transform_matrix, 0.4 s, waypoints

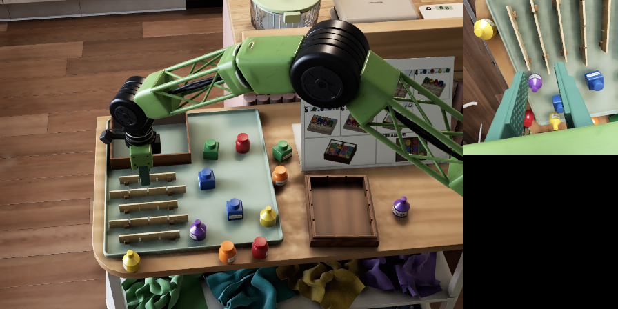R 1051 165 189, 0 0 -100, 58 -82 0, 34. Base. Camera 333 1046 1436, 33 -61 -72, -88 -48 0
matrix: 0.817 0.576 -0.003 1.051 0.576 -0.817 0.000 0.165 -0.003 -0.002 -1.000 0.189; gripper: 0.034
base: 0.000 0.000 0.000

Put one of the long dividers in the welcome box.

matrix: 0.817 0.576 -0.003 1.050 0.576 -0.817 0.000 0.165 -0.002 -0.002 -1.000 0.093
